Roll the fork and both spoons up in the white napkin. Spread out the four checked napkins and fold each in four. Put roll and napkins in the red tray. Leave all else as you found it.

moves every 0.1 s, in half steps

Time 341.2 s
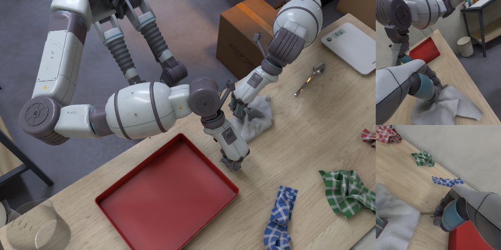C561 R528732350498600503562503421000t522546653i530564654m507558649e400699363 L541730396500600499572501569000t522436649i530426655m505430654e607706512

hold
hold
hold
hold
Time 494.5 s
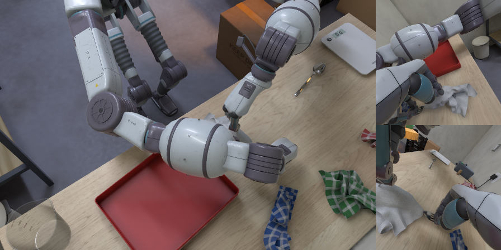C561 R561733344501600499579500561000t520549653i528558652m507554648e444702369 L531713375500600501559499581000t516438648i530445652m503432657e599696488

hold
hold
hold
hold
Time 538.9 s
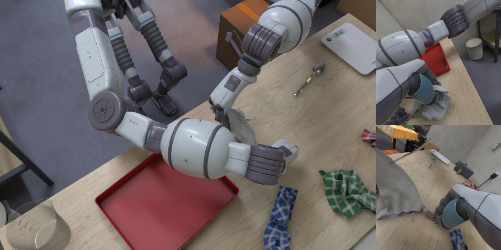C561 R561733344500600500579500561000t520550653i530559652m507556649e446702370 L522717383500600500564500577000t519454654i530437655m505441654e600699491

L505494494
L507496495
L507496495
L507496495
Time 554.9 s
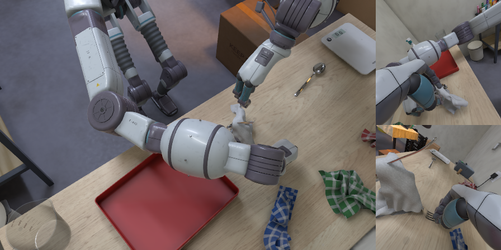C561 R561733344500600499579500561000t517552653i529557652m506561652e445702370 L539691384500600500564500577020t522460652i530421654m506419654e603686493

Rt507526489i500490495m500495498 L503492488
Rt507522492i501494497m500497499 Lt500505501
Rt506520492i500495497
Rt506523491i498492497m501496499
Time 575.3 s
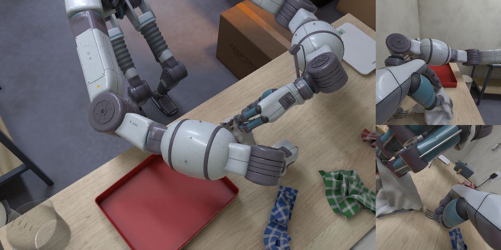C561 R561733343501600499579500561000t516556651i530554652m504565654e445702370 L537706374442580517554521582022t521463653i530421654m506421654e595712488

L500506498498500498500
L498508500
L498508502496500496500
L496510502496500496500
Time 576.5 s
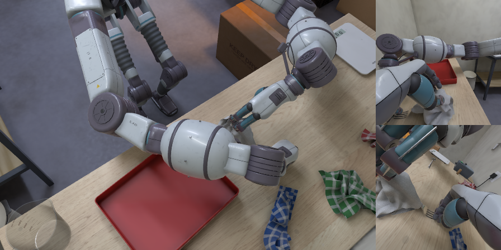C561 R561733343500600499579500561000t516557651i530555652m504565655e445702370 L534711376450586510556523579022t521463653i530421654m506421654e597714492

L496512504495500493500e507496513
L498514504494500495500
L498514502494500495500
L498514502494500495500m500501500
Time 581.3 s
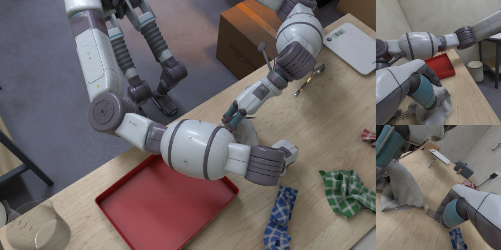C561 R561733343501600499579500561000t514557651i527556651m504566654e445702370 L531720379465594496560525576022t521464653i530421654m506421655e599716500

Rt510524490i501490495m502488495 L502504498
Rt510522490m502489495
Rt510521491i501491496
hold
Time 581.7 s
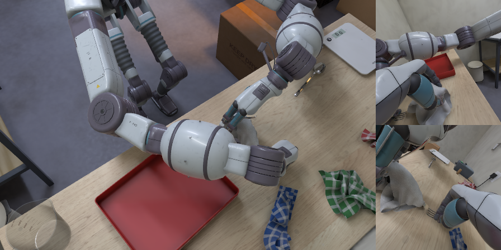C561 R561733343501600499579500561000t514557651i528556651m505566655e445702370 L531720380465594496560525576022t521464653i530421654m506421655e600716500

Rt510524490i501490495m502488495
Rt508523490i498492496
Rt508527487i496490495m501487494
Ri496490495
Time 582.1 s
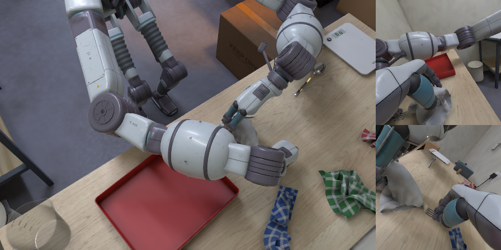C561 R561733343501600499579500561000t517559650i531554651m505566655e445702370 L531720379465594496560525576022t521464653i530421654m506421655e600716500

Rt507517493i498495497m501490496
Rt509526487i498487493m502487494
Rt508514495i500496498m502491497
R500520498t508516493i499495497m502490496
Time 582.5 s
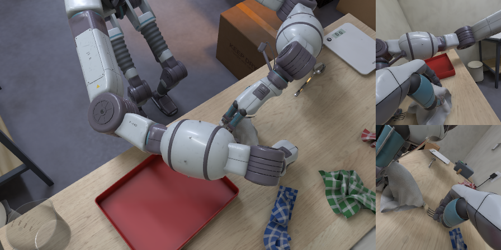C561 R561733343501600499579500561000t516559650i530555651m505566654e445702370 L531720380465594496560525576022t521464653i530421654m506421655e600716500

Rt508515494i499496498m502491496
Rt508516494
Rt509522491i500491496m501488495
Rt509521491i500492496m501488495
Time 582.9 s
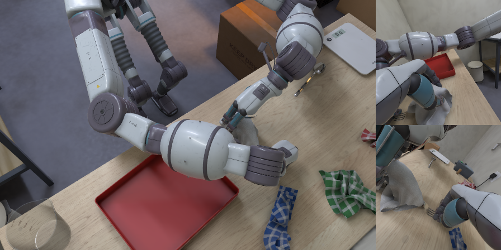C561 R561733343501600499579500561000t516558651i529555651m505567655e445702370 L531720380465594496560525576022t521464653i530421654m506421655e600716500

Rt508517493i499494497m501490496
Rt509526487i498487494m502486494
Rt507515494i499496498m502490496
Rt508513495i500497498m502491497
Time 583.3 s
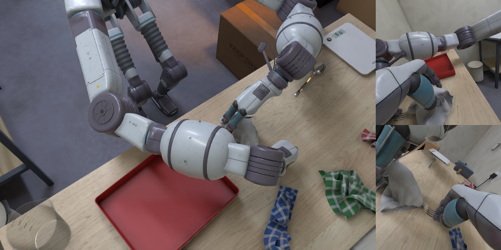C561 R561733343501600499579500561000t516559650i529555651m505567655e445702370 L531720380465594496560525576022t521464653i530421654m506421655e600716500

Rt507511496i500498499
Rt508516493i499495497m501490496
R500518500i499494497
hold
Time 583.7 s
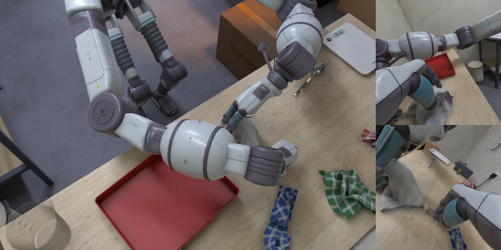C561 R561733343501600499579500561000t516559650i529555651m505567655e445702370 L531720380465594496560525576022t521464653i530421654m506421655e600716500

Rt508520491i499492496m501488495 L500500500t500502500i500497500m500497500
Rt508521491i499491496 L496496504t500504500i500496500m500496500
L493490505i500496500
Rt509519492i501493496m502489495 L491486509
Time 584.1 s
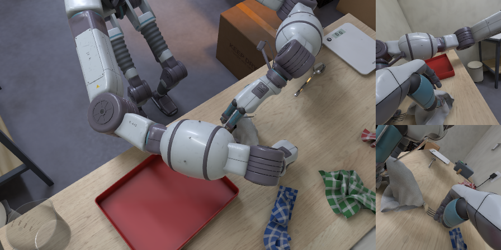C561 R561733343501600499579500561000t514558650i527555651m504567655e445702370 L530718380465594496560525576029t521467653i530418654m506417655e600716500

Rt509515494i502496497m502490496 L491484511
Rt509516494i501495497 L489484511
Rt509523489i499490495m501487494 L489482511
Rt509525488i499489495m501486494 L489480511e508484505
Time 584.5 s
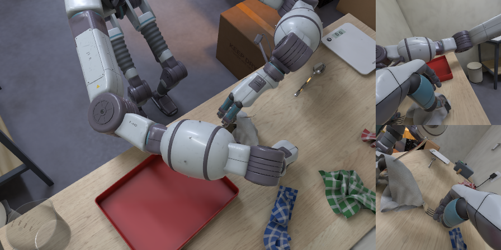C561 R561733343501600499579500561000t516559650i531554650m505567655e445702370 L527715383465594496560525576030t521467654i530417654m506417655e601714501

Rt508522490i498491496m502487495 L491478511
Rt508525488i497489494m503487494 L493478507
Rt508517493i500493497m502490496 L498482504
R500520500m501489495 L502484500502498502500
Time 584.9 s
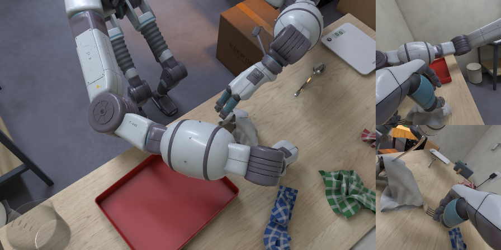C561 R561733343501600499579500561000t517560650i530554651m506567655e445702370 L526710385466594496560525576030t521467654i530417654m506417655e602711501

L506484501504496504500
Rt507515494i499495497 L510482503503492506500
Rm502490496 L514482503505488511500
L518482504509484515500
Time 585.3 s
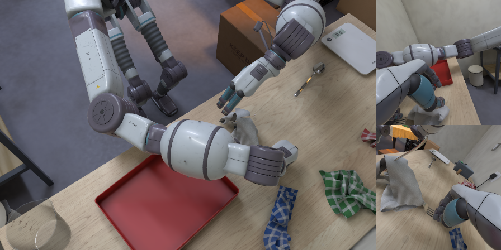C561 R561733343501600499579500561000t516560650i530554651m505567654e445702370 L527706386463593497556525579030t521467654i530417654m506417655e603710503

Rt508518492i499493496m502489495 L520484506510482517500
Rt508519492m501488495 L522484506510480519500
Rt508520491i499491496 L523484508512476519500
Rt508521490i499491495m501487494 L523486508514474521500
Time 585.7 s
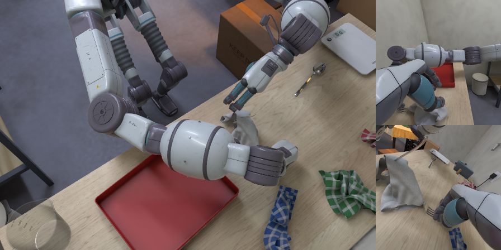C561 R561733343501600499579500561000t516560650i530554651m505567655e445702370 L531701388450587497539525589030t521467654i530417654m506417655e605710508

Rt509524488i498487494m502486494 L523486508514474523500
Rt508517492i499494496m502489495 L526488506514472523500e512496541
Rt508519492i499493496m502488495 L526490506514472523500e512494543
Ri498492496 L522492506514472523500e510496541
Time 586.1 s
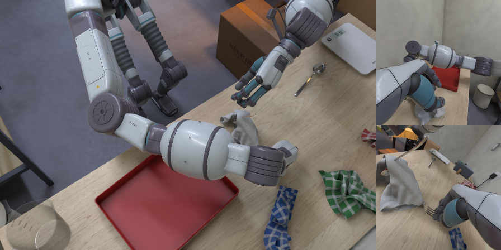C561 R561733343501600499579500561000t517561650i531554650m506567655e445702370 L535698390437578495516520597030t521467654i530417654m506417655e607710517

Rt508523489i498490495m501486494 L520494504514474523500e509500537
Rt507517492i498493496m501488495 L516496502512474523500
Rt508514494i500494497m501489496 L514498499512476521500
Rt509515494 L512500497512478519500
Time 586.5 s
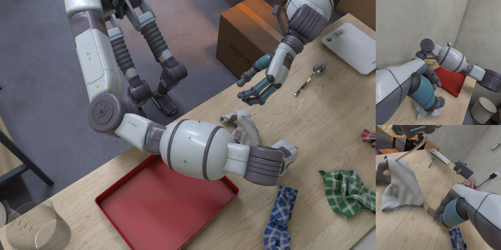C561 R561733343501600499579500561000t515560650i529555651m505567655e445702370 L537696391427567489495511599030t521467654i530417654m506417655e608709523

Rt509520492i500491496m502488495 L513502493512478519500
Rt509518492i500492496 L513502491512476521500
Rt508515494i500494497m502489496 L513502489512474521500
Rt508513495i500495498m501490496 L515502485512474521500
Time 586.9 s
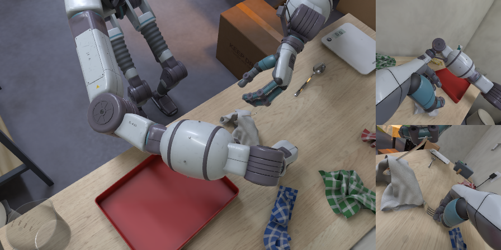C561 R561733343501600499579500561000t516560650i530554651m506567655e445702370 L539695389420557481477500597030t521467654i530417654m506417655e609709527

Rt507515493i499494497m501489495 L518504484512474521500
Rt509524488i499487493m501485493 L520504482514474521500e503492510
Ri499486493 L520504480514474521500e503490506
Rm502486494 L520502480512474521500e502492504
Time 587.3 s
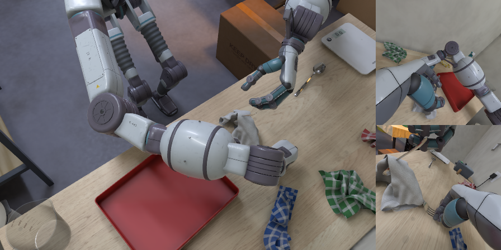C561 R561733343501600499579500561000t516561650i529554651m504567655e445702370 L543695385416547471460485591030t521467654i530417654m506417655e610708529

Rt508516493i500494496m502489495 L518504478512474521500
Rt508514494i500495497m502490496 L520504478512474521500
Rt509524489i499487494m501486494 L518504478514476521500
Rt508522490i498491495m501487494 L518504478512476519500
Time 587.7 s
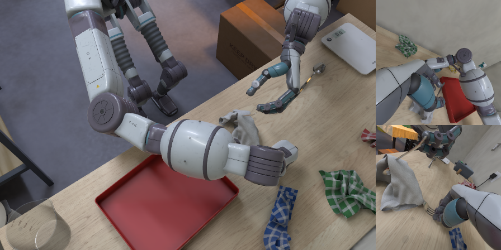C561 R561733343501600499579500561000t517561650i530554651m505567655e445702370 L547695380416537460448470580030t521467654i530417654m506417655e609708528

Rt508517493i499494496m502489495 L518504478510478517500
Rt506507497i500500499m502493497 L518504480510480517500
Rt505508497i500499500m501493498 L516504481511482515500
Rt504507497i501500500m500493498 L514504483509484513500
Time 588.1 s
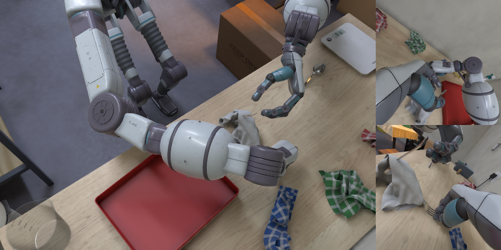C561 R561733343501600499579500561000t516561649i530555651m505567654e445702370 L550695376418530451442459570030t521467654i530417654m506417655e609708526

Rt504502499i502501502m500495499 L512502483507486511500
Rt502494502i502508504m500499501 L511502485505488509500
Rt502493502i502509504m500500501 L509504489503492506500e502492496
Rt503500500i501505502m501498500 L505504494504496504500e502494498
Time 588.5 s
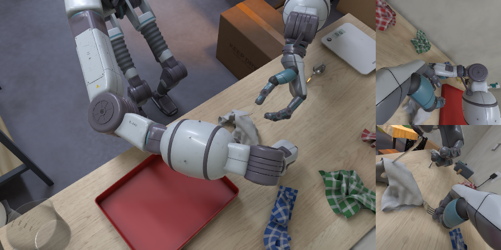C561 R562733343501600499579500561000t516558650i532557653m504565654e445702370 L552695373421527444439451562030t521467654i530417654m506417655e609708525

Rt505505498i500498499m501497499 L502502496
Rt505509497i499496498m501496499
Rt505511496i498495497m501495499
R498518496t505513495i498494496m501494498
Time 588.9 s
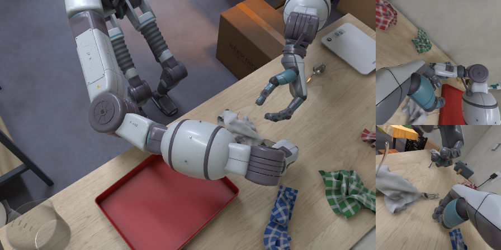C561 R562733343501600499579500561000t517559649i532557653m505565654e445702370 L552695373421527444439450561030t521467654i530417654m506417655e609707524

Rt505513495 L502502498
R498520496t505514495i498493496m501493497
Rt505514494
Rt505508496i499496498m501495498
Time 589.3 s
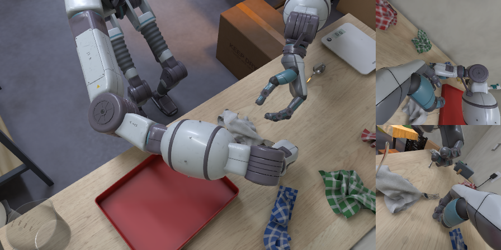C561 R562733343501600499579500561000t518561649i532558652m504565654e445702370 L552695373421527444439450561030t521467654i530417654m506417655e609707524

Rt503501499i500500501m500497500
Rt502493502i500505503m500500502
hold
Rt502494501i501506502m499501502
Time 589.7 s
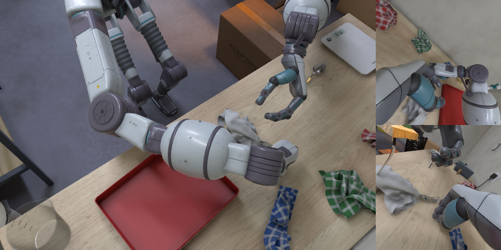C561 R562733343501600499579500561000t517558650i532559654m504565654e445702370 L552695373421527444439450561030t521467654i530417654m506417655e609707524

Rt501495501
Rt501495501i502505502m499502502
Rt501495501m499503502
Ri502507502
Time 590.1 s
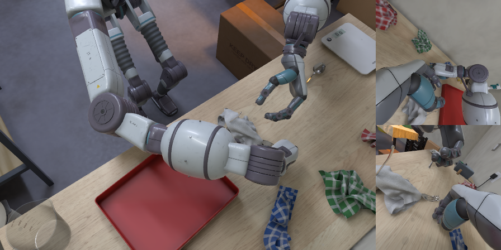C561 R562733344501600499579500561000t517557649i532559654m504564654e445702370 L552695373421527444439450561030t521467653i530417654m506417655e609707525

Rt500495501i502507502
Ri502506502
Ri502506502m499504502
Rt500496501
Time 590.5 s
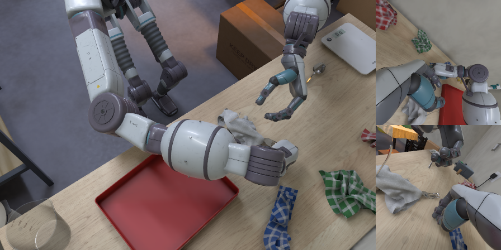C561 R561733343501600500579500561000t517555649i533560654m504565654e445702370 L552695373421527444439450561030t521467653i530417654m506417655e609707524

hold
hold
Ri502505502m499503502
hold
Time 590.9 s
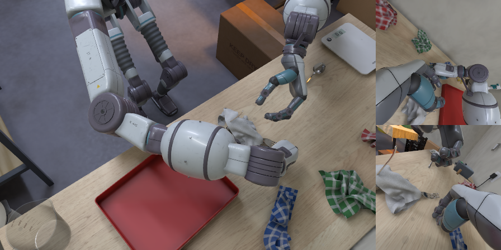C561 R561733343501600500579500561000t517553649i533561654m503565654e445702370 L552695373421527444439450561030t521467654i530417654m506417655e609707524

hold
hold
Rt501500501i501505502m500502502
hold
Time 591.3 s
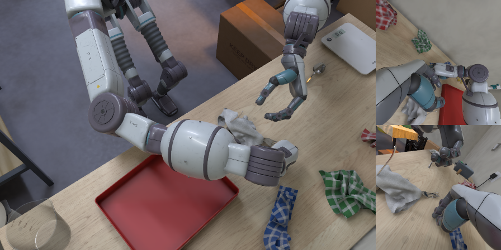C561 R561733343501600499579500561000t517552650i533560654m503565654e445702370 L552695373421527444439450561030t521467654i530417654m506417655e609707524

hold
R498520498
Ri501504501
hold
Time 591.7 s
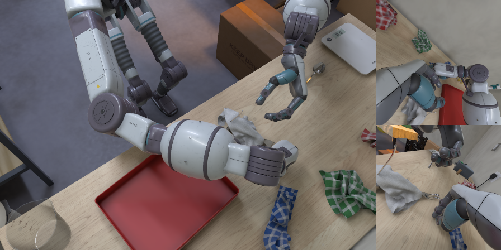C561 R561733343501600499579500561000t517553650i533561654m504565654e445702370 L552695373421527444439450561030t521467654i530417654m506417655e609707524

Rt501500500m500501501
hold
Ri500503501
hold
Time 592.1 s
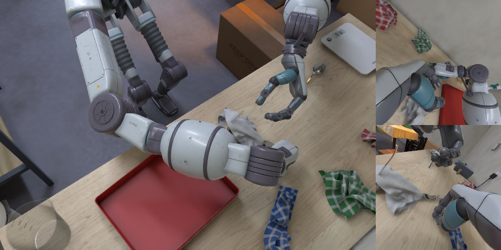C561 R561733343501600499579500561000t518553650i533561654m504565654e445702370 L552695373421527444439450561030t521467654i530417654m506417655e609707524

Ri500502501
Rm500501501
Rm500500501
Rt501501501
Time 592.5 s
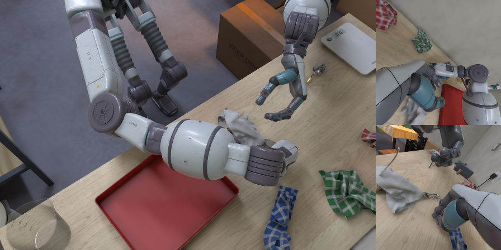C561 R561733343501600499579500561000t518553650i533561654m504565654e445702370 L552695373421527444439450561030t521467654i530417654m506417655e609707524

hold
hold
hold
Rm501500501
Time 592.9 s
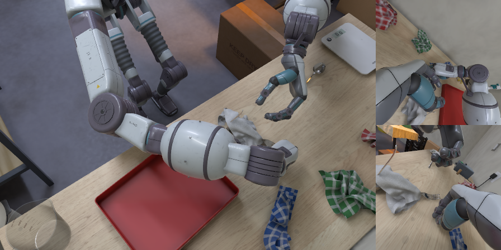C561 R561733343501600499579500561000t518553651i533561654m504564654e445702370 L552695373421527444439450561030t521467654i530417654m506417655e609707524

hold
hold
hold
hold
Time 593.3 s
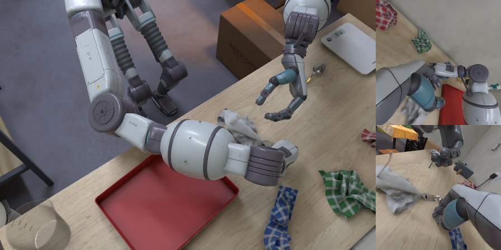C561 R561733343501600499579500561000t518553651i533561654m505564654e445702370 L552695373421527444439450561030t521467654i530417654m506417655e609707524

hold
hold
hold
hold
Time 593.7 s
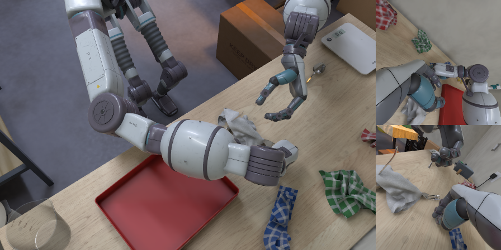C561 R561733343501600499579500561000t518553651i533561654m505564654e445702370 L552695373421527444439450561030t521467654i530417654m506417655e609707524

hold
hold
hold
hold
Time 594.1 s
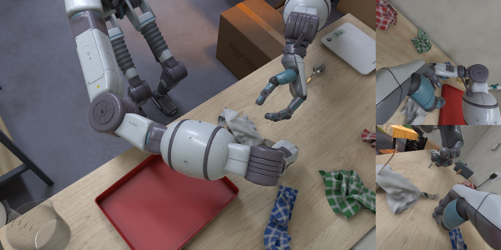C561 R561733343501600499579500561000t518553651i533561654m505564654e445702370 L552695373421527444439450561030t521467654i530417654m506417655e609707524

hold
hold
hold
hold
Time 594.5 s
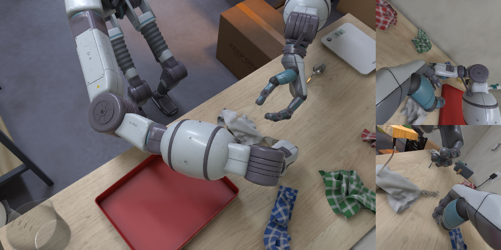C561 R561733343501600499579500561000t518553651i533561654m505564654e445702370 L552695373421527444439450561030t521467654i530417654m506417655e609707524

hold
hold
hold
hold
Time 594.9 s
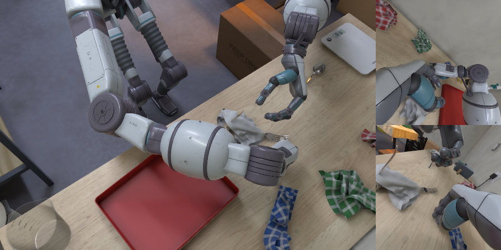C561 R561733343501600499579500561000t518553651i533561654m505564654e445702370 L552695373421527444439450561030t521467654i530417654m506417655e609707524

hold
hold
hold
hold
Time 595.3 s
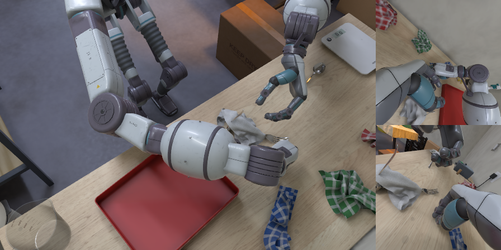C561 R561733343501600499579500561000t518553651i533561654m505564654e445702370 L552695373421527444439450561030t521467654i530417654m506417655e609707524

hold
hold
hold
hold
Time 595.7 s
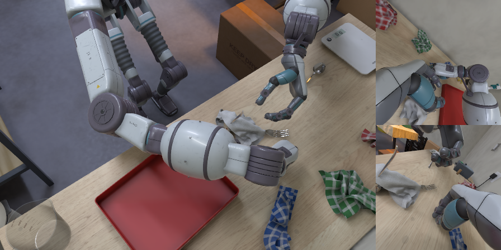C561 R561733343501600499579500561000t518553651i533561654m505564654e445702370 L552695373421527444439450561030t521467654i530417654m506417655e609707524

hold
hold
hold
hold
